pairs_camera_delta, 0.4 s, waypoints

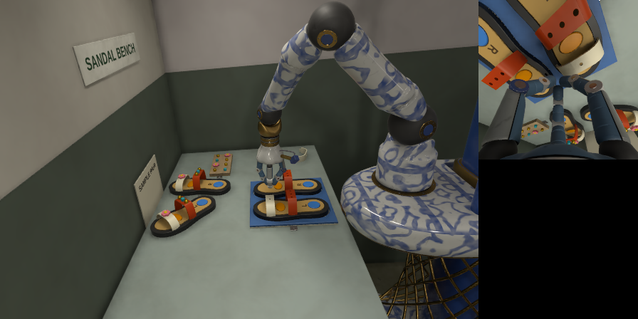R 106 79 1051, 6 88 47, -92 23 -31, 6, tips 0 -13 144, 9 5 144, -9 5 144. Base. Camera 638, -9 -89 -44

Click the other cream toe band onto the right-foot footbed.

position x=+10 y=-63 z=+130 rotation rx=+7.6 ry=+10.6 rz=+12.7 grip=+19 thumb thumb_x=+0 thumb_y=-8 thumb_z=+2 index index_x=+9 index_y=+5 index_z=+3 middle middle_x=-9 middle_y=+6 middle_z=+3 | base forward=+0 left=+0 turn_left=+0.0
